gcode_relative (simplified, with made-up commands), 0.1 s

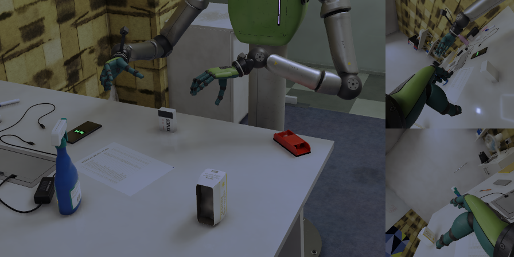R 549 -344 277, 53 83 -19, 85 -51 15, 96, tips 15 -12 123, 21 106 124, 4 106 125, -13 107 122, -28 104 102. L 398 -121 174, 39 -34 -86, -40 77 -49, 81, tips 15 1 124, 21 -95 125, 4 -94 125, -12 -95 122, -28 -96 107. Camera 2075 488 984, -82 -33 -46, -35 94 -4

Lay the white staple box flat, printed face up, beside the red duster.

T2 G91 G1 X-4.3 Y-15.4 Z-2.5 A2.5 B-1.3 C-2.4 S80.8
